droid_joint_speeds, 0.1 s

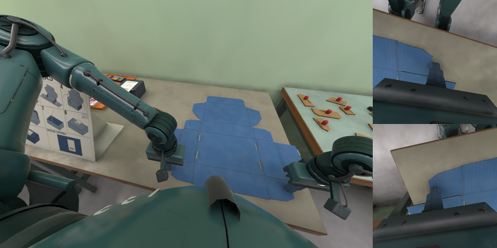R joints 73 78 -87 136 -103 82 -123, 301 -281 15, 1 1 -100, -3 100 1, 0. L joints 110 32 -126 134 85 -61 99, 290 119 12, 0 0 -100, -2 100 0, 0. Torso joints 313. Base. Head 12 46. Camera 106 19 442, 68 14 -72, 21 -98 0

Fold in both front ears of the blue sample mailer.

[0.00, 0.00, 0.00, 0.00, 0.00, 0.00, 0.00, 1.00, 0.09, 0.15, 0.07, 0.07, 0.11, 0.01, -0.11, 1.00, 0.001, 0.000, 0.000, 0.00, 0.00, 0.00]
